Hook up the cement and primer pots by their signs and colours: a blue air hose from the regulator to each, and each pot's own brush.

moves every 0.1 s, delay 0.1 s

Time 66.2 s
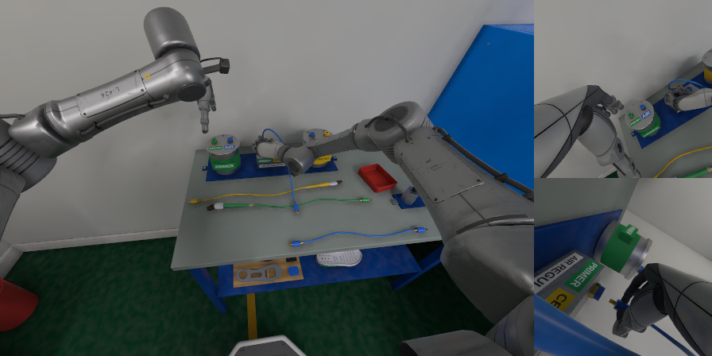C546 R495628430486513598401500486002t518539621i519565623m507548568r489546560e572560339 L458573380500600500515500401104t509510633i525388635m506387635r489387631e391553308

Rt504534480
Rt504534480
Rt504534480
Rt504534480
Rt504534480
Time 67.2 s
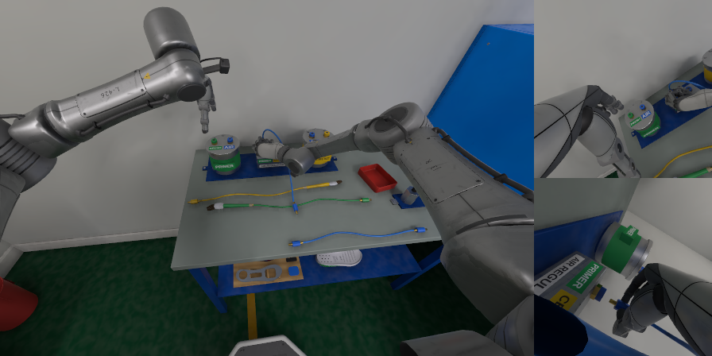C546 R495629429486514598401500486002t518539621i519565623m507548568r489546560e572560339 L458573380500600500515500401104t509510633i525388635m506387635r489387631e391553308

R501506495t504534480
R500506496t504534480
R500505498t504534480
R500504498t504534480
R500502498t504534480
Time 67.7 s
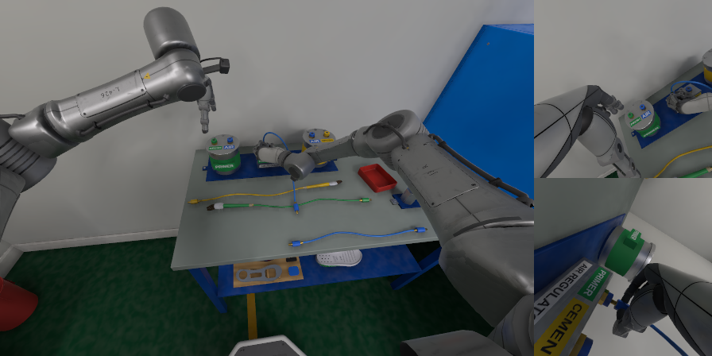C546 R495632428486513598401498486002t518539621i519565623m507548568r489546560e572564339 L458573380500600500515500401104t509510633i525388635m506387635r489387631e391553308

Rt504534480
Rt504534480
Rt504534480
Rt504534480
R500502499t504534480
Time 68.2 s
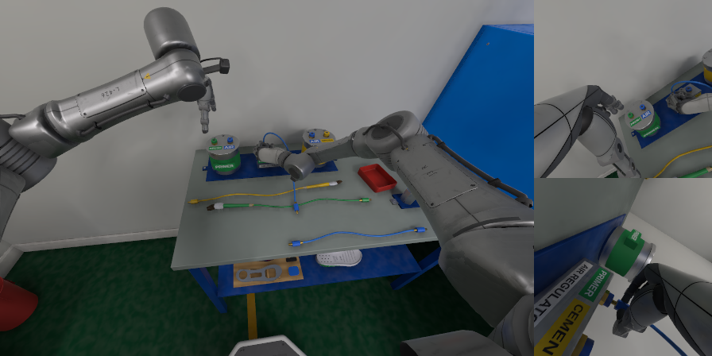C546 R495633428486512598401498486002t518539621i519565623m507548568r489546560e572565339 L458573380500600500515500401104t509510633i525388635m506387635r489387631e391553309

R500504499t504534480
R500506498t504534480
R500509498t504534480
R499512498t504534480
R500513498t504534480
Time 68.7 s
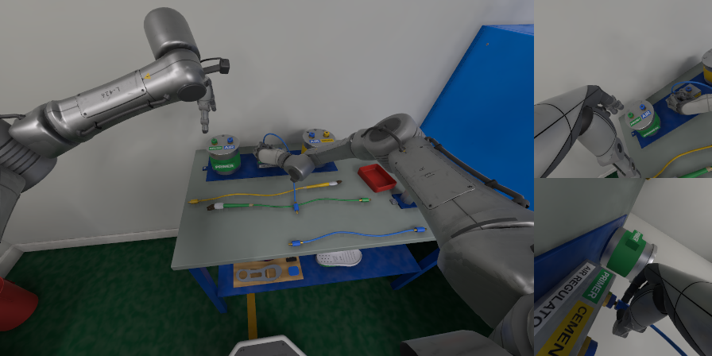C546 R495634429486512598401498486002t518539621i519565623m507548568r489546560e571566339 L458573380500600500515500401104t509510633i525388635m506387635r489387631e391553309

R500516498499500500500t504535479
R500518498t504535479
R500518499t504535479e490511499
R500515498t504535480
Rt504535480
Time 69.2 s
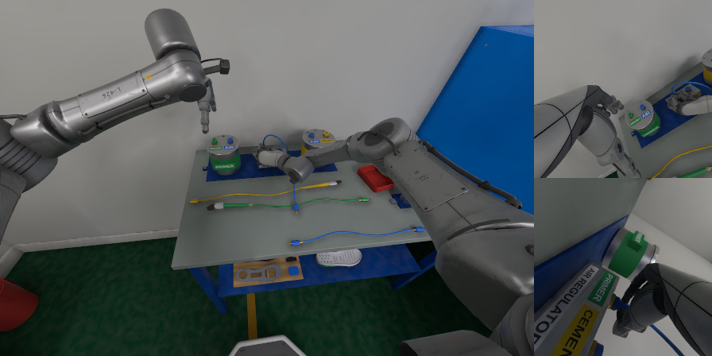C546 R495636430486512598401497486002t518539621i519566623m507548568r489546560e569569340 L458573381500600500515500401104t509510633i525388635m506387635r489387631e391554310

Rt504535479
Rt504535479
R500514498t504535479
R500511498t504535480
R500508498t504535480
R500504498t504535479
R500501498t504535479
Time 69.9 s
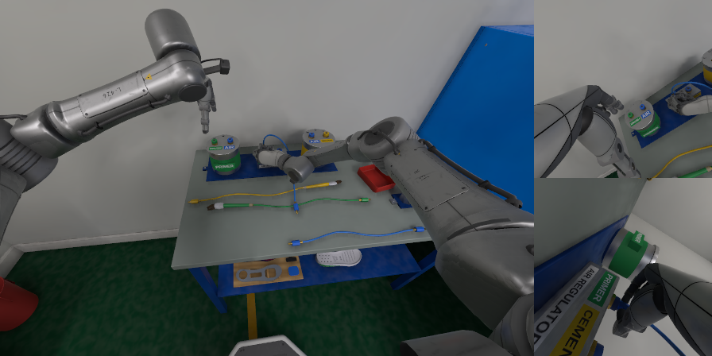C546 R495636429486512598401497486002t518539621i519566623m507548568r489546560e569568340 L458573381500600500515500401104t509510633i525388635m506387635r489387631e391554310

R499499498t504534479
R499497498t504534479
Rt504535479
Rt504535479
Rt504535479
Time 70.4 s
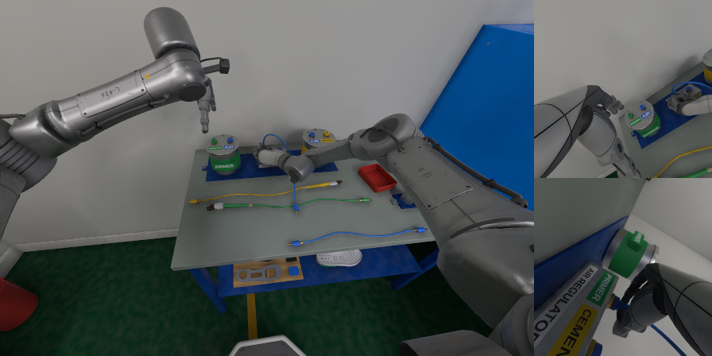C546 R495635428486513598401498486002t518539621i519566623m507548568r489546560e571566338 L458573380500600500515500401104t509510633i525388635m506387635r489387631e391553308

Rt504535479
Rt503524488i506472484
R500499499t500506498i501492498
R500500499t500499500i500501500
R500500499
R501500497i500501499
R501499494t500500499
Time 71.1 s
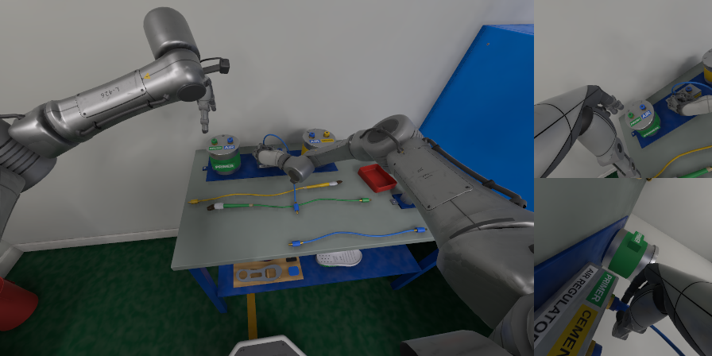C546 R495636428486513598401498486005t517537622i518567623m507548568r489546560e571567339 L458573380500600500515500401104t509510633i525388635m506387635r489387631e391553308

R501498489t500498500i500503500
R502497481t498491500i499507500m500499505r500498504
R503494475t498488501i499510500m500498508r500497507
R505488470t498487501i499510500m500498508r500497507e518489498
R505483466500500500500m500500506r500499506e521485497
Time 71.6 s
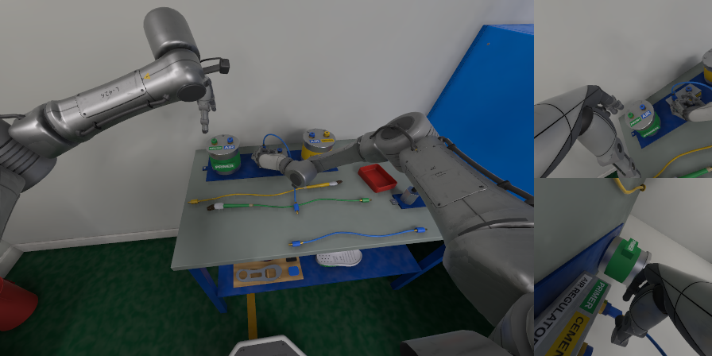C546 R497634419486513598401498486018t516527622i517576623m507546574r489544565e577565338 L458573380500600500515500401104t509510633i525388635m506387635r489387631e391553308

R506479463498500500500m500501504r500500504e523481496
R508477462494500499500m500501503e526475494
R512483465488500498500r500500502e525472493
R515490468482499498500e522470492 Le502502501
R517497472477500498500e521471491
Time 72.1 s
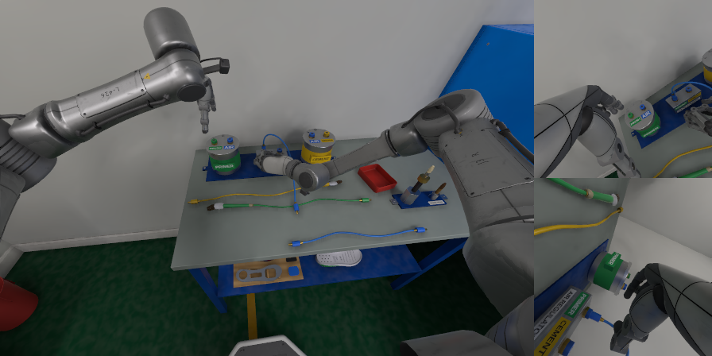C546 R502625400487527595401498487027t515521622i517581623m507547580r489543571e591552335 L458573380500600500515500401104t509510633i525388635m506387635r489387631e391553308

R518502474474500497500e517475491
R519504475473500497500e517479490
R519503475473500497500
R519504475473500496500
R519504476472500496500
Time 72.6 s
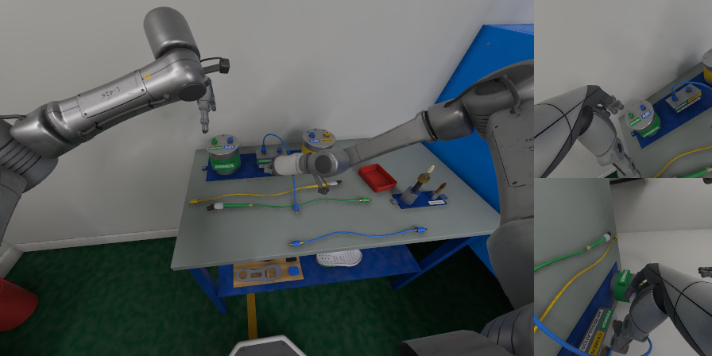C546 R512628385490568573401498487027t515521622i517581623m507547580r489543572e603538330 L458573380500600500515500401104t509510633i525388635m506387635r489387631e391554309

R520505477472501496500
R521506477472501496500
R519506477473500497500
R517508478474500497500
R514515482478500497500
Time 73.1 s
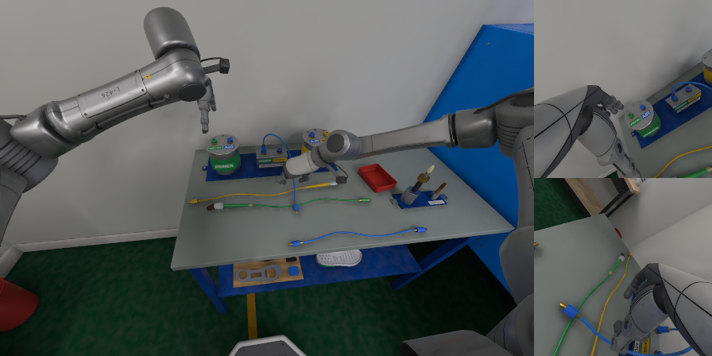C546 R523633371496595531401500488027t515521622i517581623m507547580r489543572e614543323 L458573380500600500515500401104t509510633i525388635m506387635r489387631e391554309

R510522487484500498500
R506529492491500499500
R503530495496501499500
R501523498
R500514499
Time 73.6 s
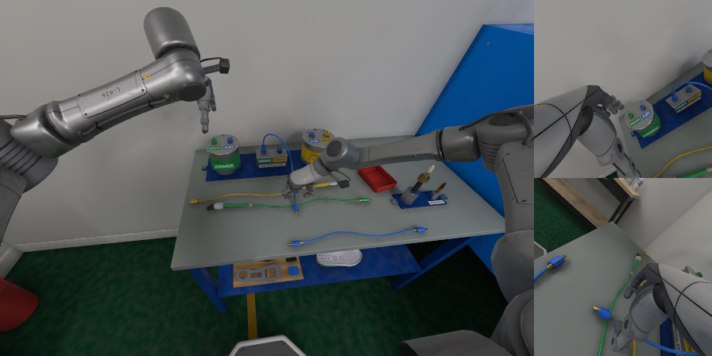C546 R528647366499600510401500489027t515521622i517581623m507547580r489543572e613552324 L458573380500600500515500401104t509510633i525388635m506387635r489387631e391554308

R499506498
hold
hold
R500504498t501502500i500498500
R500510497499499500500t501505500i500495500
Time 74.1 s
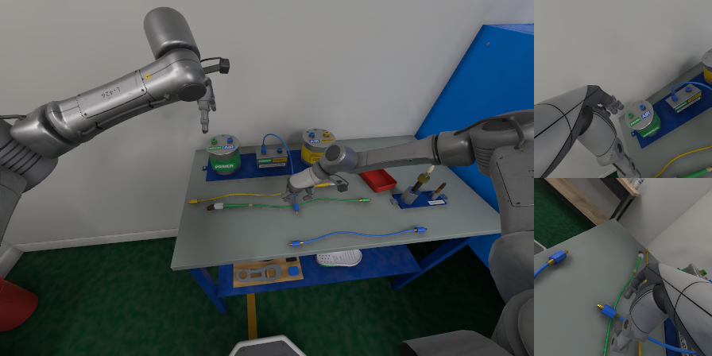C546 R528650366499599510401500489027t515521622i517581623m507547580r489543572e613555324 L458573380500600500515500401104t509510633i525388635m506387635r489387631e391554309

R499515496
R499517496t501504500i501496500
R500515496500500500500t501504500i501496500
R500510497t501504500i501496501
Rt501505500i500496501
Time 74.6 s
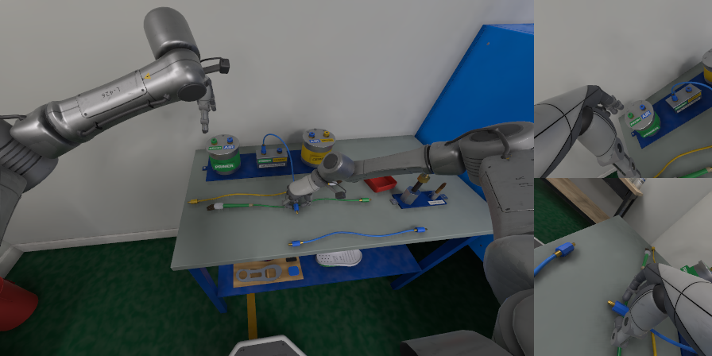C546 R528658364499600509401500488017t516528622i518574623m507547580r489543572e612561324 L458573380500600500515500401104t509510633i525388635m506387635r489387631e391554309

Rt501505500i500495500
Rt501505500i500494500
Rt501505500i501494500
Rt501505500i501495500
Rt500502500i500499499
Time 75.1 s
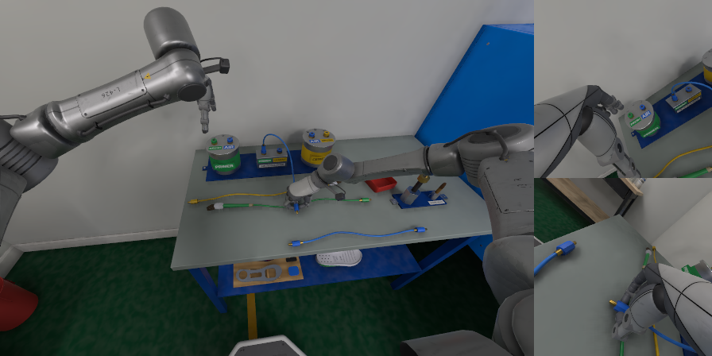C546 R528659364499600509401500488006t517535622i519567624m507547580r489543572e612562324 L458573380500600500515500401104t509510633i525388635m506387635r489387631e391554309

Rt501514495i502485492m500500499r500501498
Rt503529486i506472481m500500496r500500497
Rt505539477i509464472r500500497
Rt505538478i508466474m500500497r500500497
Rt505538478i508465474m500500497r500500497
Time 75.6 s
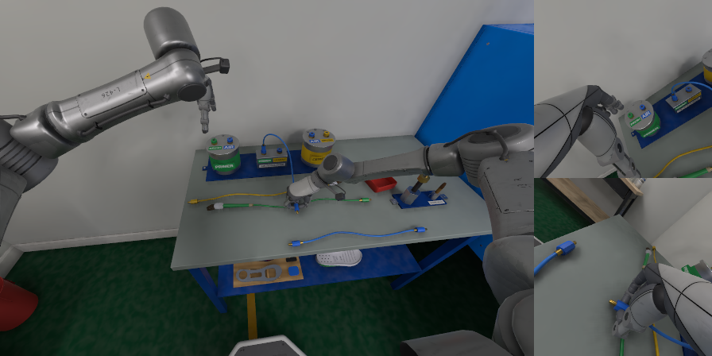C546 R528659364499600509401500488002t518538621i519565622m507547576r489543568e612562324 L458573380500600500515500401104t509510633i525388635m506387635r489387631e391554309

R499494499501500500500t505536479i509464473m500500497r500500497
R499487498502500500500t504535480m500500497r500500497
R498477499505500500500t504534480i509462472m500500497r500501497
R495470499507500501500t504534480m500500497r500501497
R489464502510500501500t504534479m500500497
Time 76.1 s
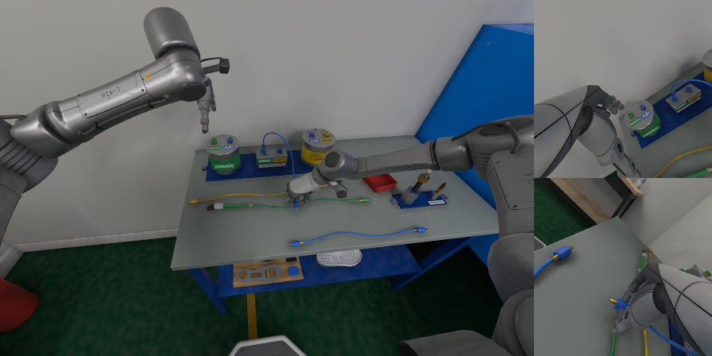C546 R527652364498599514401500488001t518540621i518566623m507547571r489544563e613558323 L458573380500600500515500401104t509510633i525388635m506387635r489387631e391554308

R481462505513500501500t504534479m500501497r500501498
R473462510515499502500t504534480
R468463513517499502500t504534480r500501499
R465466515518500502500t504534480r500502499
R463467517518500502500t504534480
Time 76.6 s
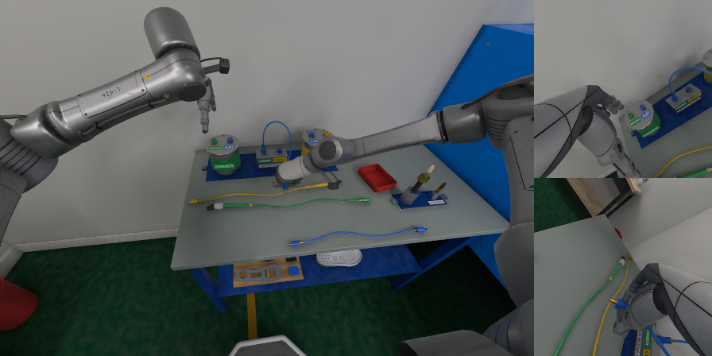C546 R514632371495591541401500488001t518540621i518567623m507548568r489546561e609541326 L458573380500600500515500401104t509510633i525388635m506387635r489387631e391554309

R463470519518499502500t504534480
R463473521518499502500t504534480
R463476524518500502500t504534480
R463478527519500502500t504534480
R463482529519500502500t504534480e457498510
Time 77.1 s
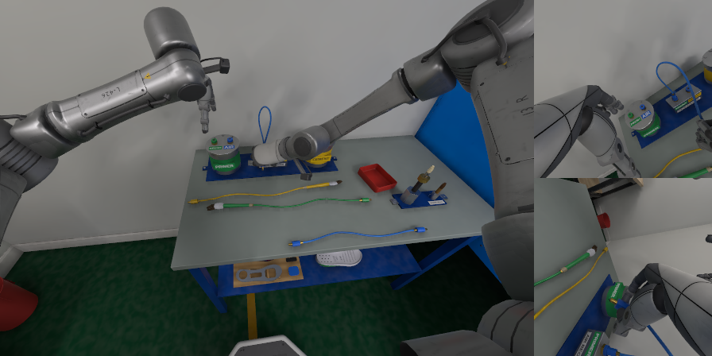C546 R494617384490572568401499487001t518540621i518567623m507548568r489547560e583518333 L458573380500600500515500401104t509510633i525388635m506387635r489387631e391554309

R463485530519500502500t504534480e471516511
R464489532519500502500t504534480e479532513
R464492533519500502500t503534480e485543513
R465495535519500502500t503534480e482547512
R467498536519500502500t503534480e476546510
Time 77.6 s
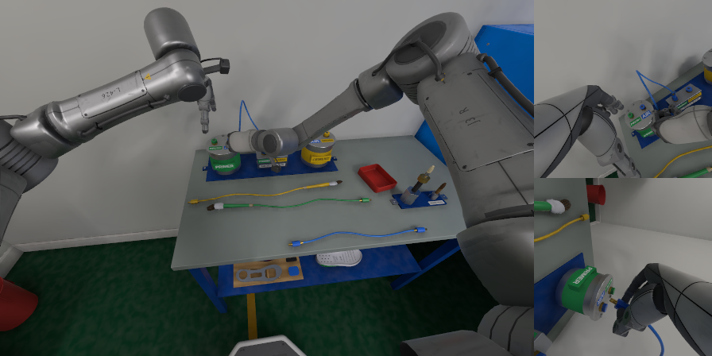C546 R473609403488544589401500486001t518540621i518567623m507548568r489547560e567526338 L458573380500600500515500401104t509510633i525388635m506387635r489387631e391554309

R472501534517500502500t503534480e474542507
R478504532515500502500t503534480e476541504
R486507529512500502500t503534480e480539503
R494509525509500502500t503534480e483535500 Le501499501
R499508517506500501500t503534480
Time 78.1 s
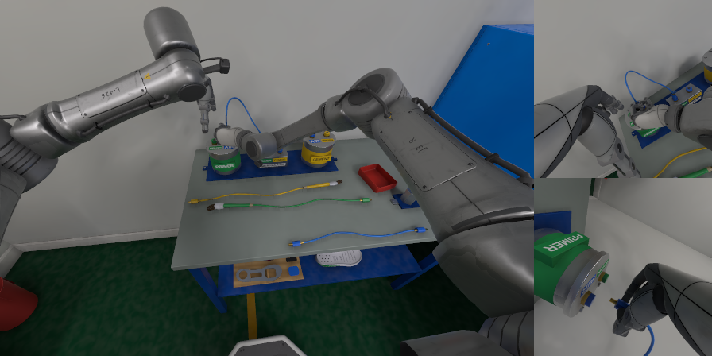C546 R460609421486518597401500486001t518540621i518567623m507548568r489547560e554545341 L458573380500600500515500401104t509510633i525388635m506387635r489387631e391554308

R501506510503500500500t503534480
R501503504t503534480
Rt503534480
Rt503534480
Rt503534480
Rt503534480
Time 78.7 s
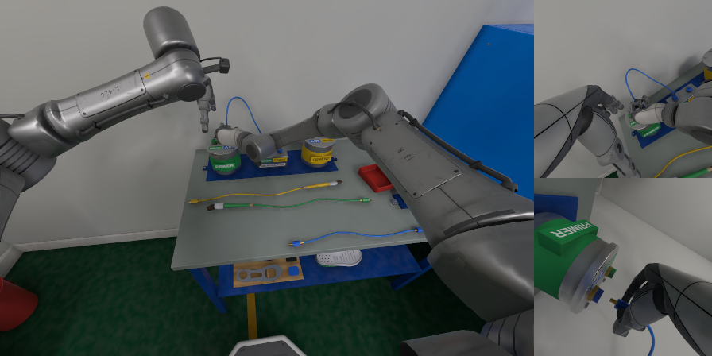C546 R460611425486514598401500486001t518540621i518567623m507548568r489547560e551552341 L458573380500600500515500401104t509510633i525388635m506387635r489387631e391553308

Rt503534480
R502498498t503534480
Rt503534480
R502498498t503534480
Rt503534480
Rt503534480
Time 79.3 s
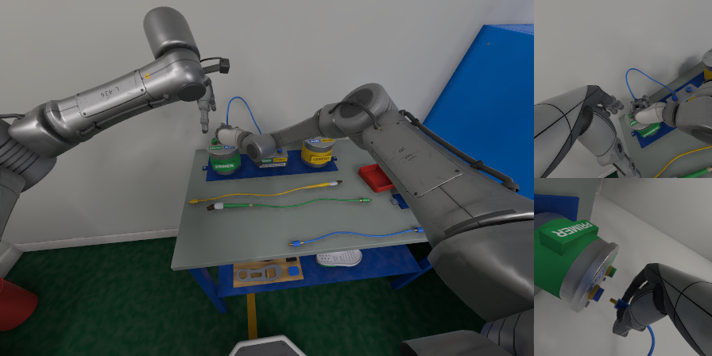C546 R460611425486514598401501486001t518540621i518567623m507548568r489547560e552552341 L458573380500600500515500401104t509510633i525388635m506387635r489387631e391553308

Rt503534480
R500502499501500500500t503534480
R501506499t503534480
R501508499t503534480
R501508499t503534480
R501507499t503534480
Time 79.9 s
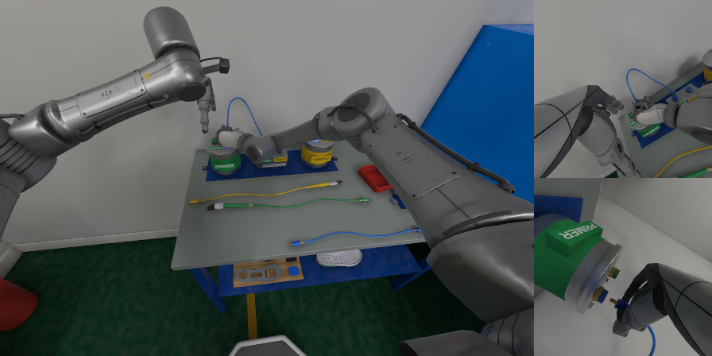C546 R460614426486514598401501486001t518540621i518567623m507548568r489547560e551554340 L458573380500600500515500401104t509510633i525388635m506387635r489387631e391553308

R501505498t503534480
R501503498t503534480
Rt503534480
Rt502534480
Rt502534480i509462472
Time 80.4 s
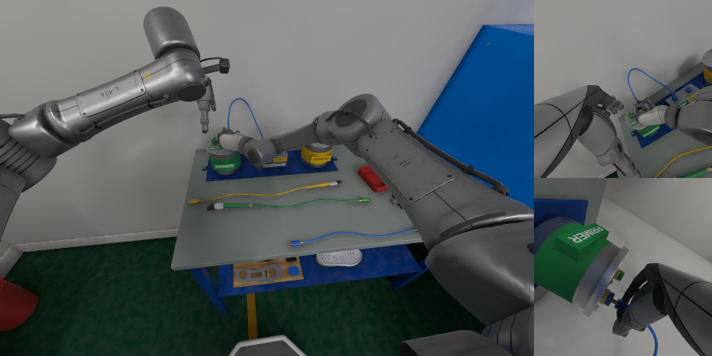C546 R460616426486513598401501486001t518540621i518567623m507548568r489547560e550557341 L458573380500600500515500401104t509510633i525388635m506387635r489387631e391553309

Rt502534480
R500502498t502534480
R500504498t502534480
R500507498t502534480
R500510498t502534480
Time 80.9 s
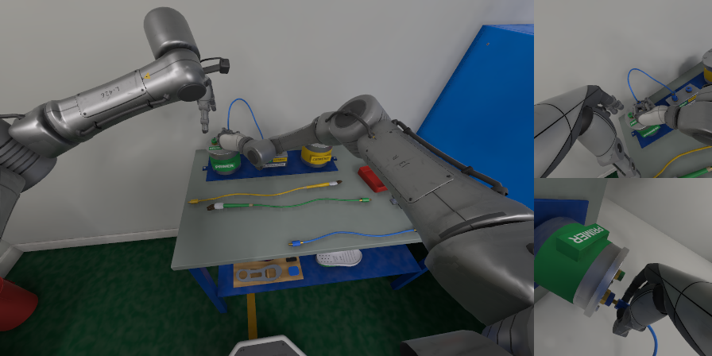C546 R460617426486513598401501486001t518540621i518567623m507548568r489547560e550557341 L458573380500600500515500401104t509510633i525388635m506387635r489387631e391553309

R500513498t502534480
R500514498t502534480
R500516498t505535479i509463473
R500518498t505535479
R500515499t505535479
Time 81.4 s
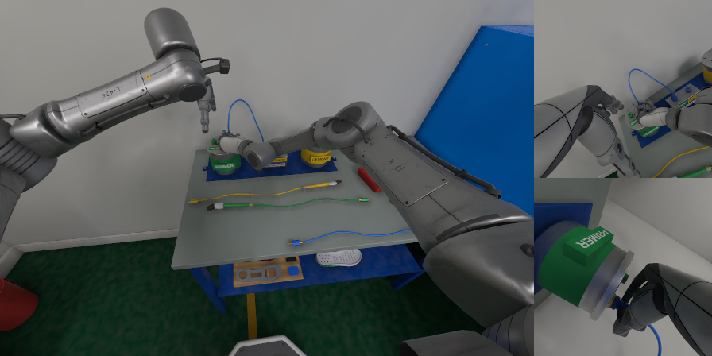C546 R460619427486513598401500486001t518540621i518567622m507548568r489547560e549560341 L458573381500600500515500401104t509510633i525388635m506387635r489387631e391553310

R500515498t505535479
R500515498t504535479
Rt504535479
Rt504535479
R500513498t504535479
R500511498t504535479
R500507498t504535479e497500499
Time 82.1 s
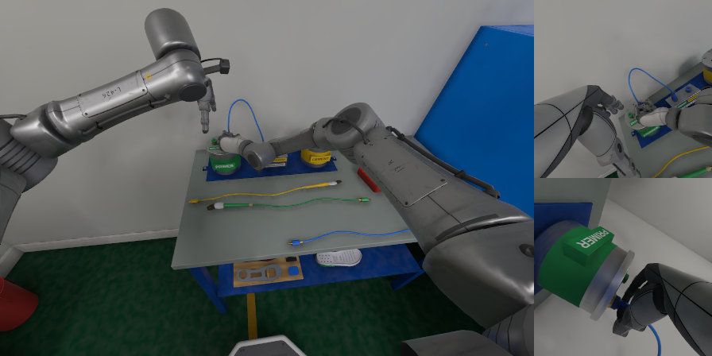C546 R460620428486513598401500486001t518540621i518567622m507548568r489547560e549561341 L458573381500600500515500401104t509510633i525388635m506387635r489387631e391554310

R500503498t504535479
R500500498t504535479
R500498498t504535479
R500497498t504535479
Rt504535479
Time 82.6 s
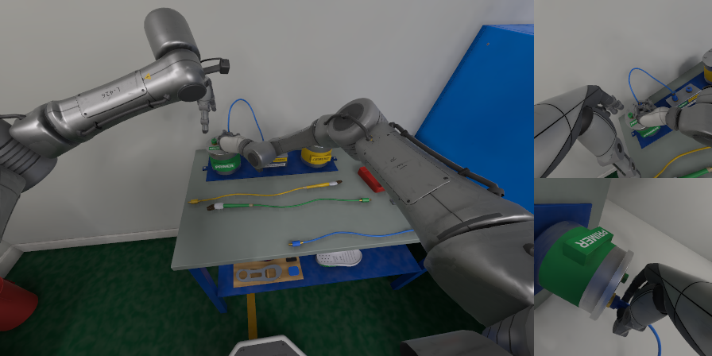C546 R460619426486514598401500486001t518541621i518567622m507548568r489547560e550559340 L458573380500600500515500401104t509510633i525388635m506387635r489387631e391553308

Rt504534479
Rt504535479
Rt504535479
Rt502519492i504478490
R500499498t500500499i500499500
R500500498t500499500i499500500
Ri499501499
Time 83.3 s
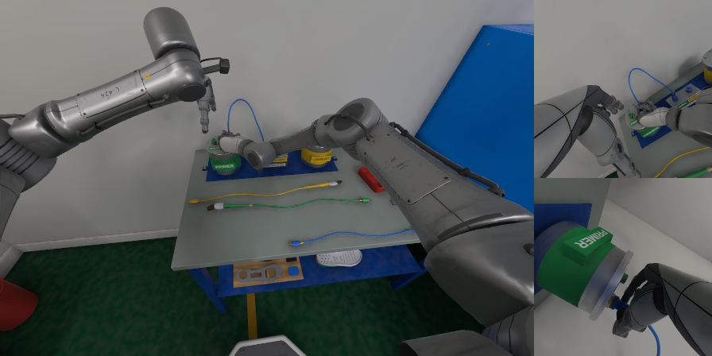C546 R460619426486514598401500486004t518538621i519568623m507548568r489547560e550558340 L458573380500600500515500401104t509510633i525388635m506387635r489387631e391553308

R501500496
R502499492t500500499i500501499
R503497486t499496500i499504500m500500501
R503495480t498489500i499509500m500499506r500498505
R503492473t498486501i499511501e509488501
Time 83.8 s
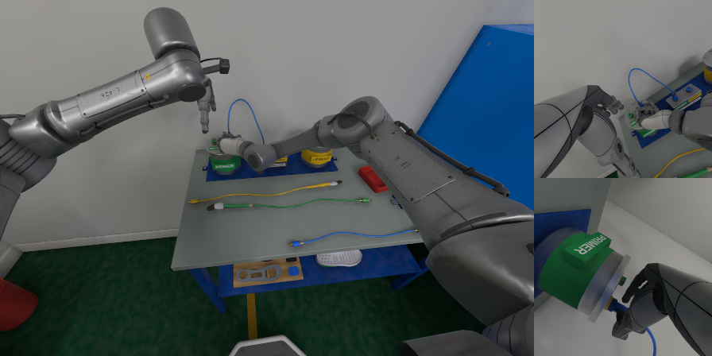C546 R461619422486514598401501486008t517535621i518571623m507548569r489547560e552558340 L458573380500600500515500401104t509510633i525388635m506387635r489387631e391553308

R504486467t498488501i499508501m500500507r500499506
R506480464500501500500m500500506r500499506
R509474464498502502500i500501500m500500505r500499505e516476500 Le502502501
R514474467495505505500e518475499
R519476474491509508500t500499500r500499502e519479498
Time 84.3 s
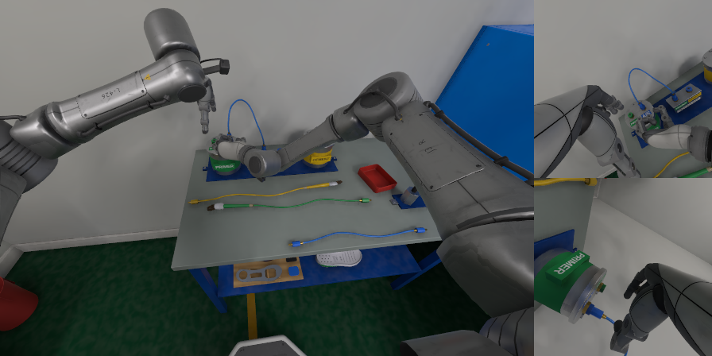C546 R465610404488516598401498488027t515521622i517581624m507547579r489544570e560547341 L458574380500600500515500401104t509510633i525388635m506387635r489387631e391554308

R524479481487512510500m500500501e521485497
R529482486484514512500e525485495
R531483488483516514500
R531483488483517514500
R531482489483516513500
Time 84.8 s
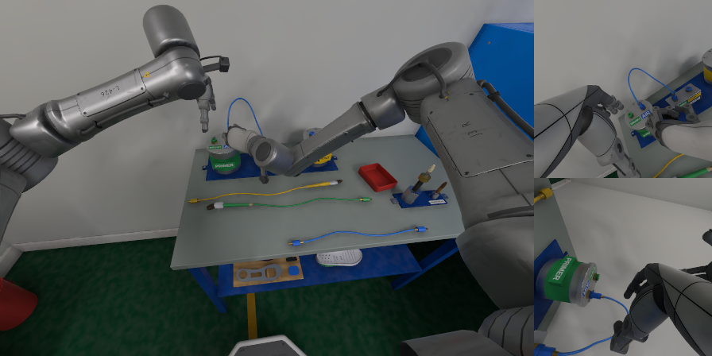C546 R480599395506543590404478516027t515521622i517581623m507547580r489543571e574535339 L458572380500600500515500401104t509510633i525388635m506387635r489387631e391553309

R531484489483516513500e524485492
R531484490483516514500e523485491
R531484490483516514500e525485489
R532484490483516513500e526485487
R532484490483516513500e525484485
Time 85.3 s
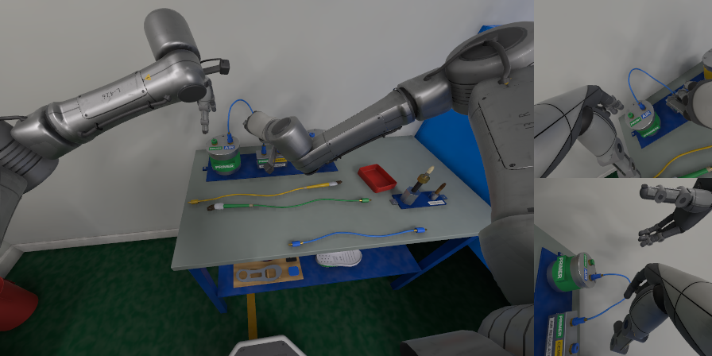C546 R498594389515572568421467552027t515521622i517581623m507547580r489543571e589528334 L458574380500600500515500401104t509510633i525388635m506387635r489387631e391554309

R532484490483516513500e527482483
R532484490483516513500
R532484490483516513500
R533485491482516513500
R534485491482516513500
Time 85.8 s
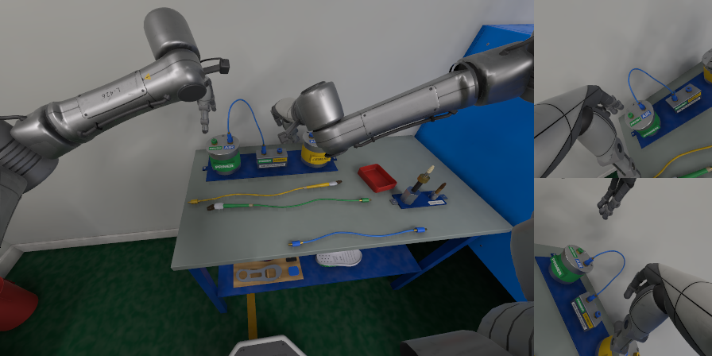C546 R515586384509593536449473582028t515521622i517581623m507547580r489543571e604519324 L458573380500600500515500401104t509510633i525388635m506387635r489387631e391554309

R533485491483516513500e523484476
R532486490483515513500e520485476
R530487490484515512500
R525489492487512509500
R517492495491508506500
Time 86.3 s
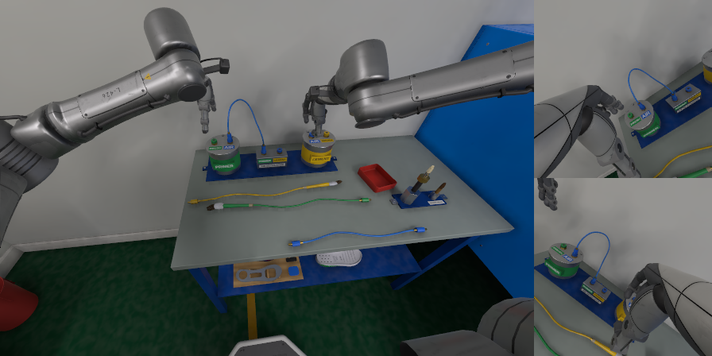C546 R532579378491600505480494598028t515521622i517581623m507547580r489543571e618511310 L458573380500600500515500401104t509510633i525388635m506387635r489387631e391554309

R509495497494505504500
R503498498
hold
hold
hold
hold
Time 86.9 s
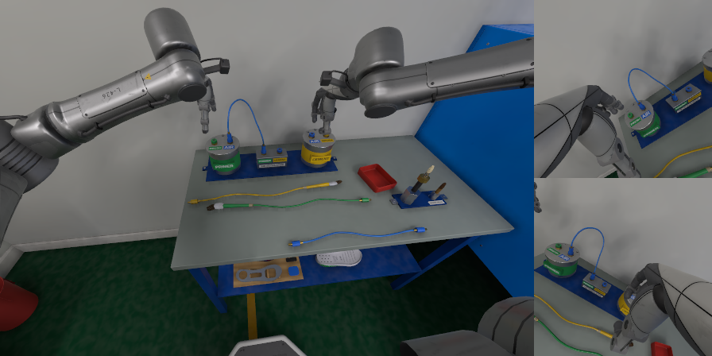C546 R536578377486599498486500599028t515521622i517581623m507547580r489543571e622510306 L458573380500600500515500401104t509510633i525388635m506387635r489387631e391554309

hold
R498499499
hold
hold
R499499498
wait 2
B499494495
B497482485
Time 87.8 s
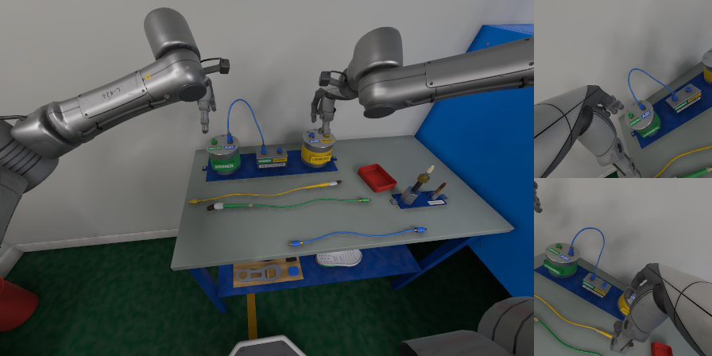C546 R535578377486599498486500599028t515521622i517581623m507547580r489543571e621510306 L458573380500600500515500401104t509510633i525388635m506387635r489387631e391554309

B495470475
B493459466
B492450458
B490444453
B489441450
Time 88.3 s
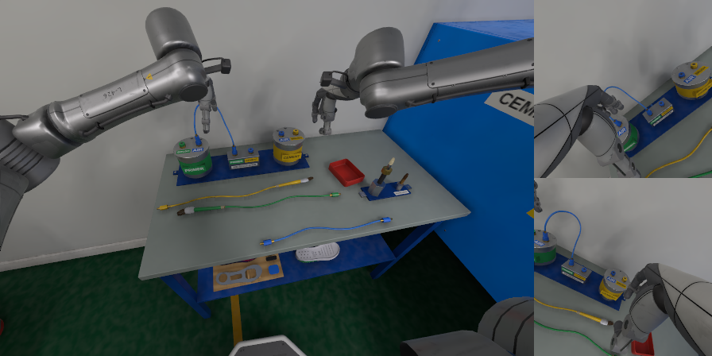C546 R536578377487599498486500599028t515521622i517581623m507547580r489543571e623510306 L458573380500600500515500401104t509510633i525388635m506387635r489387631e392554309

B489441450
B490443451
B490448455
B492455462
B494464470
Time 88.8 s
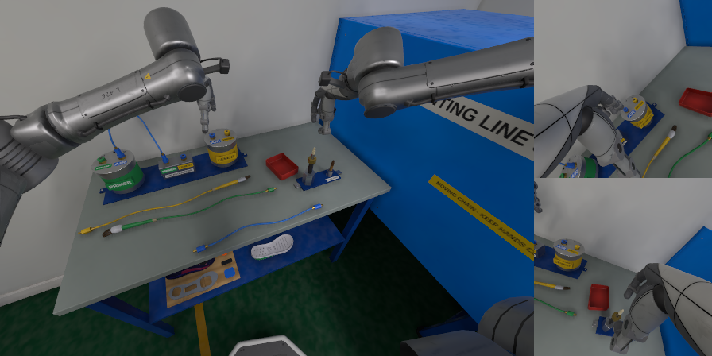C546 R535578377486599498486500599028t515521622i517581623m507547580r489543571e621510306 L457573380499600500515500401104t509510633i525388635m506387635r489387631e390554308

B496476479
B498489489
hold
hold
hold
